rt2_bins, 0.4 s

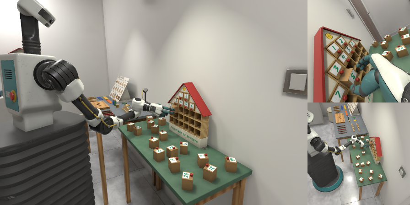R 637 -340 184, 82 -50 -27, -52 -85 0, 53, tips 15 12 124, 24 81 125, 6 81 125, -10 40 62, -21 40 56. Base. Camera -318 -856 506, 80 54 -24, 56 -83 -2

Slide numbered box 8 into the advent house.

0 134 107 130 127 129 122 114 128 128 128 128 128 128 128 128 128 128 128 130 128 128 128 128 128 128
